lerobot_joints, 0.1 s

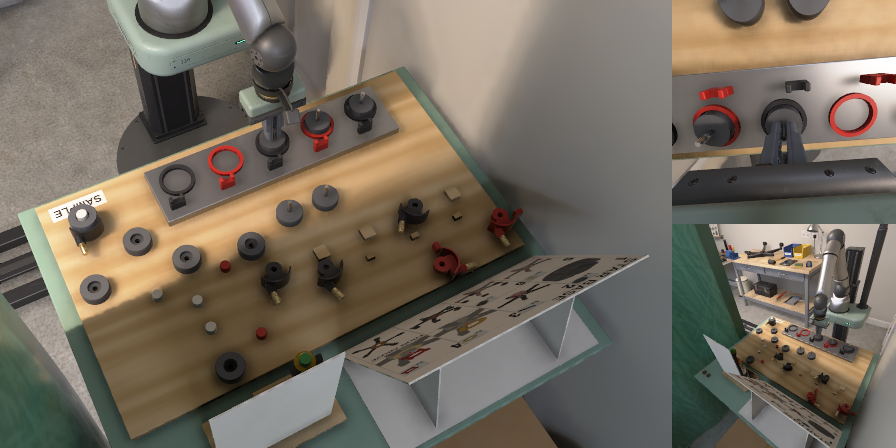R joints 16 18 23 122 -11 42 14, 452 28 859, 0 0 -100, 0 -100 0, 6. Torso joints 422. Camera 1214 -358 1988, -41 30 -86, 49 87 7
{"j1.pos": 16.3, "j2.pos": 17.9, "j3.pos": 23.2, "j4.pos": 121.6, "j5.pos": -10.8, "j6.pos": 42.3, "j7.pos": 14.0, "grip.pos": 6, "t1.pos": 422.3}

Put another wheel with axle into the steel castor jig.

{"j1.pos": 16.2, "j2.pos": 17.9, "j3.pos": 23.2, "j4.pos": 121.6, "j5.pos": -10.8, "j6.pos": 42.3, "j7.pos": 14.1, "grip.pos": 20, "t1.pos": 422.3}
